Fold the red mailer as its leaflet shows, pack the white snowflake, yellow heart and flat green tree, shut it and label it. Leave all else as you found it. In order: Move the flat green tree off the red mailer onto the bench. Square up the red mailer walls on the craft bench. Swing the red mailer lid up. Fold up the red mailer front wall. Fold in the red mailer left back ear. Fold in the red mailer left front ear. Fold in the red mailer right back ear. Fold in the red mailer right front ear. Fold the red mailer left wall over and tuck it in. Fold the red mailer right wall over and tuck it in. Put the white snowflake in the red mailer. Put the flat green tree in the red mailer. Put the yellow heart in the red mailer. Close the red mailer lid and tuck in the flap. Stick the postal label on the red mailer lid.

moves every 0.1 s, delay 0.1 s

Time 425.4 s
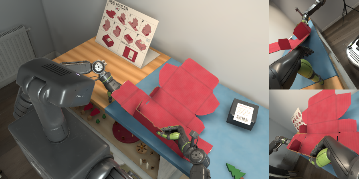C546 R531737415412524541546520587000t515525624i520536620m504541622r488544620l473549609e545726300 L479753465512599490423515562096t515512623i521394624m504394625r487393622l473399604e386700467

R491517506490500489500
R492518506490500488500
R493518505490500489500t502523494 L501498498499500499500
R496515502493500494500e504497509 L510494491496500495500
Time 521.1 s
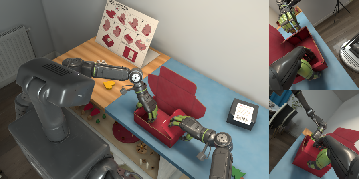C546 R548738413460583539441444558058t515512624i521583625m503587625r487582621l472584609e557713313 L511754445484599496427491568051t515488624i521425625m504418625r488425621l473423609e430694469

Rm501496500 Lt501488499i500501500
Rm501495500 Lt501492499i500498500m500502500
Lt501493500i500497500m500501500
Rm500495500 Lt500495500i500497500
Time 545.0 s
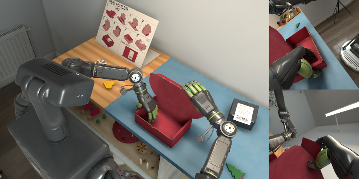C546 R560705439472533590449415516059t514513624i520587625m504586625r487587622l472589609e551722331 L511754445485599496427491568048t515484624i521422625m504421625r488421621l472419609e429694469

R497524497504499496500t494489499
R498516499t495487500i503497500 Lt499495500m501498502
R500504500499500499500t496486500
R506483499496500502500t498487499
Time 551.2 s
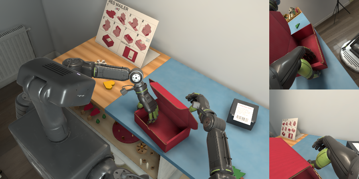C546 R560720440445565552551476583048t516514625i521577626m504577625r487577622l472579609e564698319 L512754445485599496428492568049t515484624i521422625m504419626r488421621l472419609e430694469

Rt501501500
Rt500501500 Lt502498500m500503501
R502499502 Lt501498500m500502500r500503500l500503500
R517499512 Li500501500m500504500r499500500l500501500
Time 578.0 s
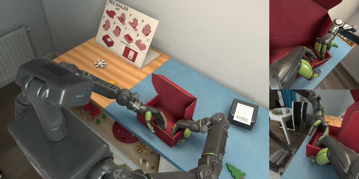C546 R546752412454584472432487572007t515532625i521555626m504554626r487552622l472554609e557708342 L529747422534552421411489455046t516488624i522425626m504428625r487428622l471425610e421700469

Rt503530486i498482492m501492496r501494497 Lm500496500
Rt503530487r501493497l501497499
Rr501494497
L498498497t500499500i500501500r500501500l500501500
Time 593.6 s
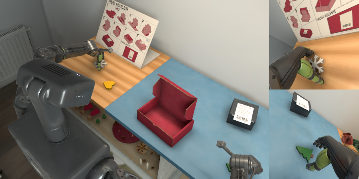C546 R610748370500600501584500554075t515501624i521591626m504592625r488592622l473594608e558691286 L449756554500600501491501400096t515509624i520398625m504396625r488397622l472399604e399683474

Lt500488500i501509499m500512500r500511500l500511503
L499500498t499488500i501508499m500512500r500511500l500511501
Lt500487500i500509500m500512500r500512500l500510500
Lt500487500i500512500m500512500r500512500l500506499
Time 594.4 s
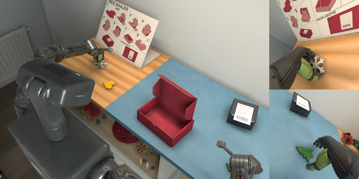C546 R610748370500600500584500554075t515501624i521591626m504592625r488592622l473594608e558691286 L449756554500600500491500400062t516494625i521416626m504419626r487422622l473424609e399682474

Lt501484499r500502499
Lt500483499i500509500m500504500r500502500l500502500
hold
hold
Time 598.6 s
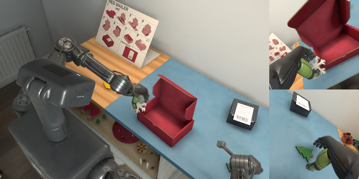C546 R610748370500600500584500554075t515501624i521591626m504592625r488592622l473594608e558692286 L509731445500600500428500431044t515481624i521423625m504423625r487425622l473426609e428668472

L543504491500509499500
L541505509500504499500t500487498i500506499r500502500
L524503511
L506500505
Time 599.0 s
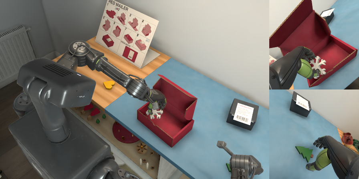C546 R610748370500600500584500554075t515501624i521591626m504592625r488592622l473594608e558691286 L528733440499600500418499442042t515481624i521424625m504423625r487426621l473426609e443670467

L498499502500500499500
hold
L499501502
L505514508
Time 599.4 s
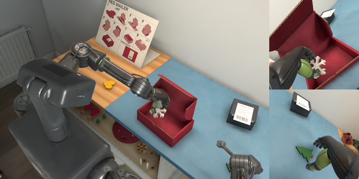C546 R610748370500600501584500555075t515501624i521591626m504592625r488592622l473594608e558691286 L530733441500600500418500443042t515481624i521424625m504423625r487427622l473426609e443671466

L509528513500500499500e506515498
L507538510e505521497
L502539504e504523497
L499532500e503520497
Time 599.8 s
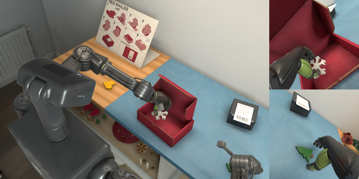C546 R610748370500600500584500554075t515501624i521591626m504592625r488592622l473594608e558691286 L533744445500600500418500443042t515481624i521424625m504423625r487427622l473426609e445677465

L498522499e503515497
L498509500e502507498
L498502500e502500499
Le502500499
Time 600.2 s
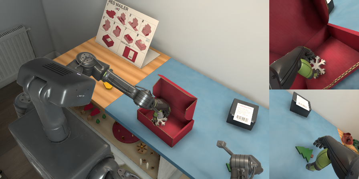C546 R610748370500600501584500554075t515501624i521591626m504592625r488592622l473594608e558691286 L533755445500600500418500443042t515481624i521424625m504423625r487427622l473426609e446683464

hold
hold
hold
hold
L498498501t499487498i501506499r500502500
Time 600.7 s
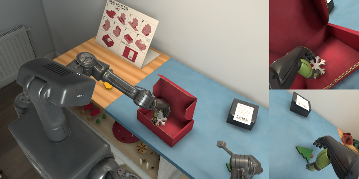C546 R610748370500600500584500554075t515501624i521591626m504592625r488592622l473594608e558691286 L533755445500600500418500443042t515481624i521424625m504423625r487427622l473426609e446683464

L497498501
hold
hold
hold
R496507504
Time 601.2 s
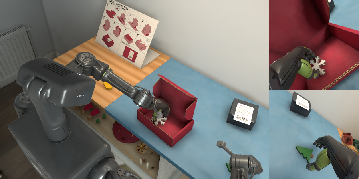C546 R610748370500600500584500554075t515501624i521591626m504592625r488592622l473594608e558691286 L532755446501600500418501443043t514481624i522424625m504422625r487428622l473426609e446683465

R493516508
R494519507499500500500
R497516503
R499509500
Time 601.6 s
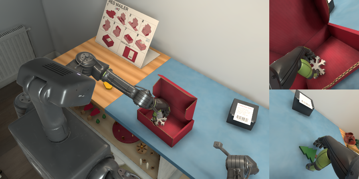C546 R608754372500600500584500555075t515501624i521591626m504592625r488592622l473594608e558694288 L532755446501600500418501443043t514481624i522424625m504422625r487428622l473426609e446683465

hold
hold
Rm500501500
Rt500506500i500495500m500494500r500495500l500495502
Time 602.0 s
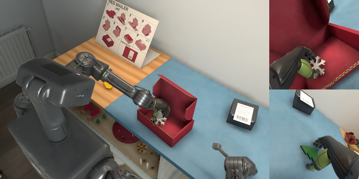C546 R609756372501600500584500555075t515501624i521591626m504591625r488592622l473594608e558695289 L532755445501600500418501443043t514481624i522424625m504422625r487428622l473426609e446683465

R498500499t500512500i500489500m500488501r500489500l500489502 Lt501487498m500506499
R498499499i500489500m500488501r500489500l500488501
Rt500511500i500489500m500488500r500488500l500489500
Rt500510500i500488500m500488500r500488500l500491499
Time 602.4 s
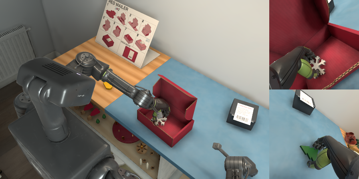C546 R609756372500600500584500555055t515512624i521581626m504581625r488582622l473581610e558695289 L532755445501600500418500443042t515481624i522424625m504423625r487428622l473426609e446683465

Rt500510500i500488500m500488500r500488500l500489500
Rt500497500i500487500m500501500r500487500l500488500
Rt500500499i500498500m500499500r500496500l500496500
Rt500507499i500498499m500498499r500501500
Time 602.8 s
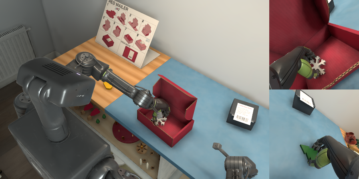C546 R609755372500600500584500554044t515514625i521571626m504574626r487567622l472568609e558695289 L532755445501600500418501443042t515481624i522424625m504423625r487428622l473426609e446683465

Rt501516498i500498499m500495499r500502500
Rt501517498i500495499m500496499
Rt501515498r500498499
Rt501515497i500491498m500494498r500495499l500497500
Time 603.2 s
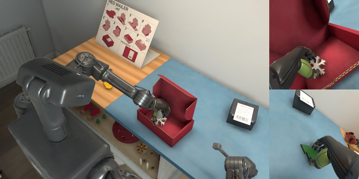C546 R609756372500600500584500554039t515519624i521572626m504573625r487569622l472570609e558695289 L532755445501600500418501443042t515481624i522424625m504423625r487428622l473426609e446683465

hold
hold
Ri499491498m500494499r501500500
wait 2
Lt501493499i500503500m500503499
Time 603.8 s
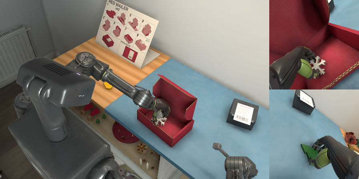C546 R609756372500600500584500554039t515519624i521572625m504572625r488565621l472567609e558695289 L532755445501600500418501443042t515481624i522424625m504423625r487428622l473426609e446683465

Lt500501500i500501500m500501500
Lt500502500i500498500m500498500r500498500l500498500
Lt499504500i500496500m500496500r500495500l500495500
Lt500511500i500489500m500489500r500485500l500486500
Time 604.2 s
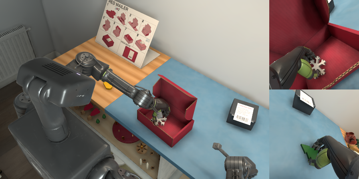C546 R609756372500600500584500554039t515519624i521572625m504572625r488565621l472567609e558695289 L532755445501600500418501443046t515483625i522423625m504421625r487427622l473425609e446683465

Lt500524499i500478500m500479500r501481501l500480497
Lt500522499m500481500r501480501l500481495
Lt500515499m500485499r500484499l500489496
Lt500505500i499496500m500492499r500490499l500494498
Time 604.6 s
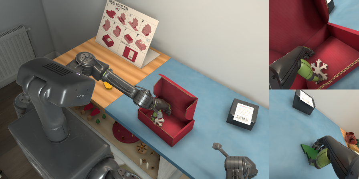C546 R609756372500600500584500554039t515519624i521572625m504572625r488565621l472567609e558695289 L532755445501600500418501443089t515505624i522402626m504401626r488406623l473404606e446683465

Lm500495499l499497499
hold
Lt500499500m500502500
hold
Lm500503501
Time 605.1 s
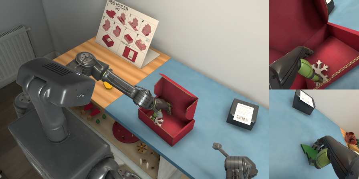C546 R609756372500600500584500554039t515519624i521572625m504572625r488565621l472567609e558695289 L532755445501600500418501443094t515507624i521399626m504397625r488399622l472400605e446683465

L499496500
L499490500
L497478498
L493462495
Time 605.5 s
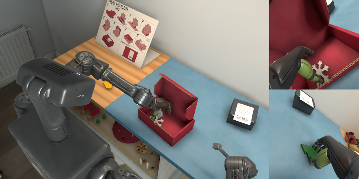C546 R609756372500600500584500554039t515519624i521572625m504572625r488565621l472567609e558695289 L532752445501600500418501443093t515507624i521399626m504399626r488399622l472400604e445682465

R497487500e500501500 L487455491e493473505
R496466500e502489497 L479459486e490473505
R487457504500499500500 L469468486e483480507
R472464512500497500500 L459479492e472487511
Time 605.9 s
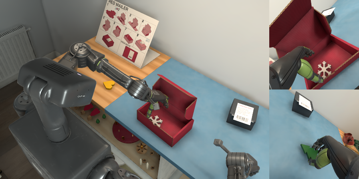C546 R608747373500600500584500555039t515519624i521572625m504572625r488565621l472567609e558693288 L526734441501600500418501443093t515507624i521399626m504399626r488399622l472400604e442672467

R459476518500496500500 L455490504499501500500e462492513
R454484521500496500500 L456497520499502501500
R453489521500496500500 L458500531500503501500
R452491521500496500500 L460502534500503501500
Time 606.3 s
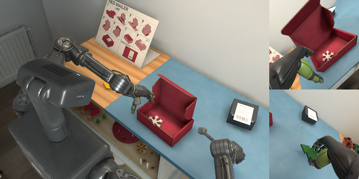C546 R590737381500600500581500559039t515519624i521572625m504572625r488565621l472567609e559691289 L507730445501600500417500444093t515507624i521399626m504399626r488399622l472400604e425668473

R452490521500496500500 L463503535500503500500
R453490520499496500500 L466504538500503500500e449503499
R453490521499495500500 L469506540500503500500e453501496
R454491522500495500500 L472508543500503500500e459502494
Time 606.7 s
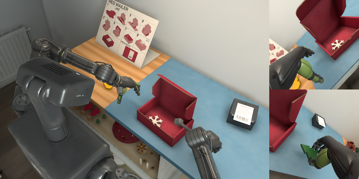C546 R569733390501600500577500564039t515519624i521572625m504572625r488565621l472567609e561695297 L492732462501600500414500448093t515507624i521399626m504399626r488399622l472400604e401669474

R455492524500495500500 L474509543500503500500
R456493527500493500500 L475508544501504500500
R458495530500492500500 L475509544501504500500
R462497533500493501500 L475509543500503500500
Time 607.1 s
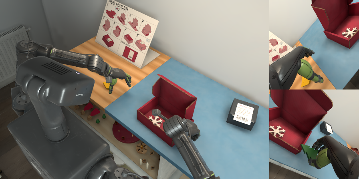C546 R549730402501600500570500571039t515519624i521572625m504572625r488565621l472567609e562701314 L480736481501600500412500453093t515507624i521399626m504399626r488399622l472400604e385671471

R466500538500494501500e495507552 L475510542500503500500
R470502541500495500500 L475511542501503500500e491503496
R484503542500496500500 L477515540501502500500e497502498
R504504544 L479519539
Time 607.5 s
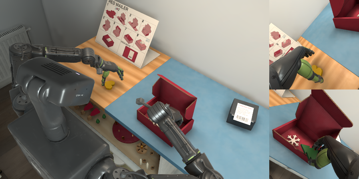C546 R535730420500600499564500577039t515519624i521572625m504572625r488565621l472567609e560704336 L469742500501600499410500457093t515507624i521399626m504399626r488399622l472400604e377673469

R514505534501499500500 L484519528
R510502514501499500500 L493507512
hold
R501498497
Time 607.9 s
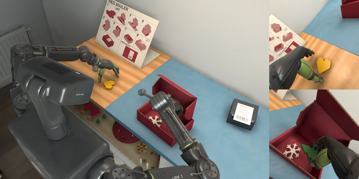C546 R539732432500600499562501578039t515519624i521572625m504572625r488565621l472567609e557704346 L464748511501600499410501457093t515507624i521399626m504399626r488399622l472400604e378675469

Rt500514497m500493498r500501501
hold
L500500499
R501500499 L502500498
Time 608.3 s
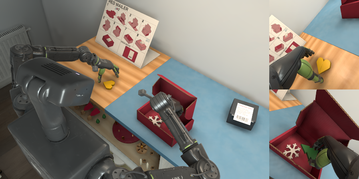C546 R538732432500600500562500578039t515519624i521572625m504572625r487565622l472567609e557704346 L464748511501600500410501457093t515507624i521399626m504399626r488399622l472400604e377675469

hold
hold
hold
hold
R508513505
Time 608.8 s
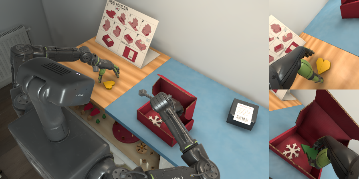C546 R539732432500600500562500578039t515519624i521572625m504572625r487565622l472567609e557704345 L464748510501600500410501457093t515507624i521399626m504399626r488399622l472400604e378675469

R515529511500499500500
R511539508
R504540502
R500532498
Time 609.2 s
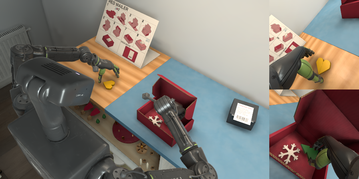C546 R543744435500600499562501579039t515519624i521572625m504572625r487565622l472567609e556709344 L464748511501600500410501457093t515507624i521399626m504399626r488399622l472400604e378675469

R499522498e497507496
R500510499
L500499498
R500501498
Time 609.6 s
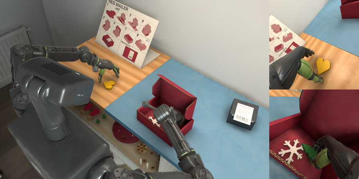C546 R543754435500600500562500579038t515519624i521572625m504572625r487566622l472567609e554712343 L464748510501600500410501457093t515507624i521399626m504399626r488399622l472400604e378675469

hold
L501500498t500499501i500501500r500502500l500501501
L503507491500501501500t500494501m500501500
L505515485t500498500i500501499m500502499
L504519488t500496501i501500500m500501500
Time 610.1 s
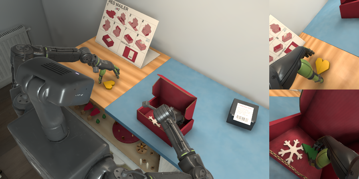C546 R543754435500600500562500579038t515519624i521572625m504572625r487566622l472567609e554712342 L465750509500600500409500458091t515506625i521400626m504399626r488400622l472401605e378675469

L501517494t500502500m500501500
L500510498t500502500
Lt500502499i500501500
R500501499 Lt500499500m500501500
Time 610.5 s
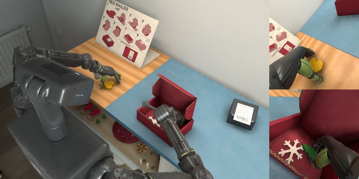C546 R543754435500600500562500579038t515519624i521572625m504572625r487566622l472567609e554712342 L466756506501600500409500458089t515505625i522400626m504401625r488400622l472402606e380677470

Lt500494501i499503500m500502500
Lt501488502i499506501m500505501r500506500l500503501
L499501498t501485502i500506501
L499500498i500505501
Rt502514498r500500499 Lt501488501m500504500r500502500
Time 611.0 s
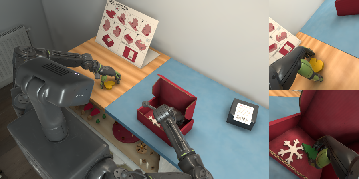C546 R543754435500600500562500579038t515519624i521572625m504572625r487566622l472567609e554712343 L466756506500600500409500458081t515501626i521406627m504403625r488405622l473407608e380677470

L500501499i500502500m500503500r500502500l499498499
Lt500491500i500502500
Lm500502500r500502500l499498499
Lt500492500i500502500m500502500l499498499
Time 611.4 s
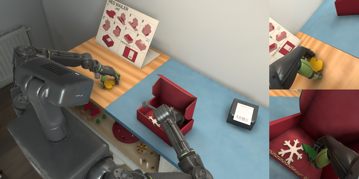C546 R543754435500600500562500579038t515518624i521572625m504572625r487565621l472567609e554712343 L466756506499600499409499458070t515494626i521410627m504408626r488408622l473410609e380677470

Lt500492500m500503500r500502500l499499500
Lt501492500i500502500r500502500
Li500502500m500502500r500502500
Lt501492499i500503499m500502499r500502500l500501500
Lm500502499r500503500
Lt500492499i500503499m500503500r500503500l500502500
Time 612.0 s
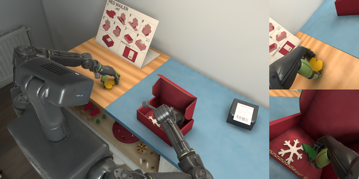C546 R543754435500600500562500579038t515518624i521572625m504572625r487565621l472567609e554712343 L466756506499600499409499458064t515491626i521413627m504411625r488411622l472409609e380677470

Lt500489499i500505500m500506500r500506500l500505500
Lt500489499i500507500m500507500r500507500l500506500
Lt501488498i500507499m500507499r500507500l500507500
Lt501487498i500506499m500508499r500506500l500506500
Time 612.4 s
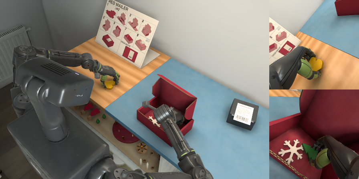C546 R543754435500600500562500579038t515518624i521572625m504572625r487565621l472567609e554712343 L466756506500600499409499458055t515487625i521418626m504415625r488417622l473415609e380677470

Lt501487498i500506499m500509499r500505500
R500499499500500500500 L500499499t500486498r500504500l500503500
Ll500502500
Lm501509499
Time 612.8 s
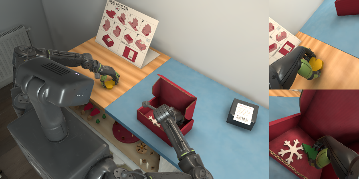C546 R543754435500600500562500579038t515518624i521572625m504572625r487565621l472567609e554712343 L466756506499600499409499458053t516486624i521420625m503416625r488423622l473421609e380677470

hold
hold
hold
L500500498
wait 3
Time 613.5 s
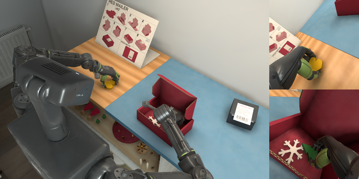C546 R543754435500600500562500579039t515518624i521572625m504572625r487565621l472567609e554712343 L466756506500600500409500458052t515486624i521420625m504416625r488424622l473422609e380677470

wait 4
Rt500507499i500496499m500497499
Rt500501500i500499500m500499500
Rt500498500i500502500m500502500r500502500l500502500
Rt500496500i500504500m500504500r500505500l500505500
Rt500490500i500511500m500510500r500513500l500516500
Rt500489500i500512500m500513500r500522500l500517500
Rt500494500i500508500m500509500r501514501l500513500
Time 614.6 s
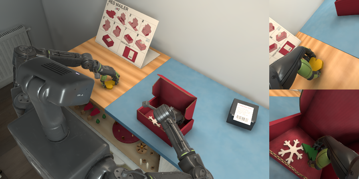C546 R543754435500600500562500579053t515511624i521579625m504579626r487574621l472577610e554712343 L466756506500600500409500458053t515486624i521420625m504416625r488424622l473422609e380677470

Rt500499500r501508500
Rt500502500l500502500
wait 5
R500496499
R500491498
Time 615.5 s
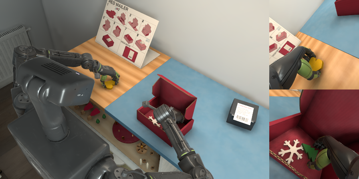C546 R543754435500600500562500579061t515509624i521585625m504585625r488585621l472587609e554712343 L466756506500600500409500458053t515486624i521420625m504416625r488424622l473422609e380677470

R498477497
R495461494
R490454487 L500489498
R484459478 L500468497
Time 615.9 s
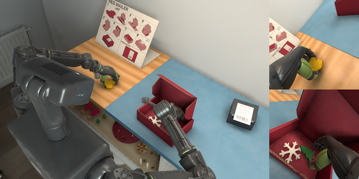C546 R542744434500600500562500579061t515509624i521585625m504585625r488585621l472587609e556709344 L466756506500600500409500458053t515486624i521420625m504416625r488424622l473422609e380677470

R484469468501499502500e510489485 L506457489501499499500
R491479458504496505500 L515463474501498500500
R503489455507494508500 L523475463500498501500
R515496459509492511500 L527484459500498500500
